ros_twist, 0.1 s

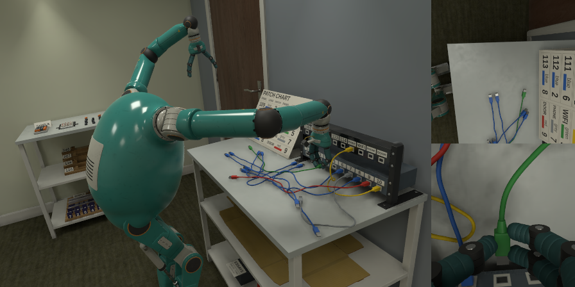R 535 -477 877, 9 6 -99, 17 98 7, 7, tips 0 -13 144, 12 12 146, -12 11 146. L 457 206 1235, 18 5 -98, 95 -27 15, 126, tips 0 75 145, 12 -74 147, -12 -74 147. Base. Camera -367 -1172 1413, 49 80 -35, 82 -56 -11

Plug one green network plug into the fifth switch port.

right_twist: {linear: {x: 0.092, y: -0.019, z: -0.046}, angular: {x: 0.00, y: 0.00, z: 0.00}}
right_gripper: {position: 0.000}
right_thumb: {thumb_x: 0.000, thumb_y: 0.000, thumb_z: 0.000}
right_index: {index_x: 0.000, index_y: 0.000, index_z: 0.000}
right_middle: {middle_x: 0.000, middle_y: 0.000, middle_z: 0.000}
left_twist: {linear: {x: 0.000, y: 0.000, z: 0.000}, angular: {x: 0.00, y: 0.00, z: 0.00}}
left_gripper: {position: 0.126}
left_thumb: {thumb_x: 0.000, thumb_y: 0.000, thumb_z: 0.000}
left_index: {index_x: 0.000, index_y: 0.000, index_z: 0.000}
left_middle: {middle_x: 0.000, middle_y: 0.000, middle_z: 0.000}
cmd_vel: {linear: {x: 0.000, y: 0.000}, angular: {z: 0.00}}
